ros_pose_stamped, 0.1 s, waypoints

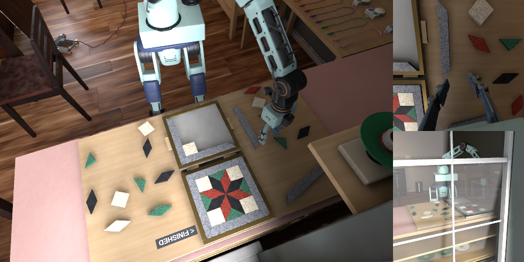R 557 328 75, 2 1 -100, -43 90 0, 56. Base. Camera 960 16 870, -51 5 -86, 16 99 -4
pose: {position: {x: 0.5568, y: 0.3276, z: 0.0746}, orientation: {x: -0.220, y: 0.975, z: 0.003, w: 0.013}}
gripper: {position: 0.0561}
base: {forward: 0.0000, left: 0.0000, turn_left: 0.000}

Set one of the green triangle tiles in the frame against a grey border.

pose: {position: {x: 0.5615, y: 0.3876, z: 0.0646}, orientation: {x: -0.244, y: 0.970, z: 0.001, w: 0.003}}
gripper: {position: 0.0556}
base: {forward: 0.0004, left: -0.0003, turn_left: 0.000}
